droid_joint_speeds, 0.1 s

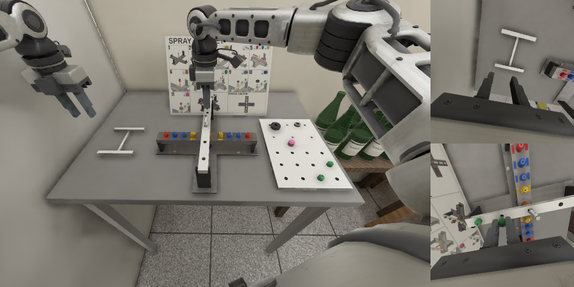R joints 101 25 -103 67 -77 87 -29, 554 -159 131, 0 0 -100, -94 35 0, 15. L joints 100 19 -101 46 102 -92 5, 600 194 148, -1 0 -100, -35 -93 0, 36. Torso joints 459. Base. Head -20 46. Camera 115 -27 418, 65 -24 -72, -34 -94 0

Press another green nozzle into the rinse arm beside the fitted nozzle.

[-0.01, 0.00, 0.00, 0.00, 0.00, -0.01, 0.00, 1.00, 0.00, 0.00, 0.00, 0.00, 0.00, 0.00, 0.00, 0.68, 0.000, 0.000, 0.000, 0.00, 0.00, 0.00]
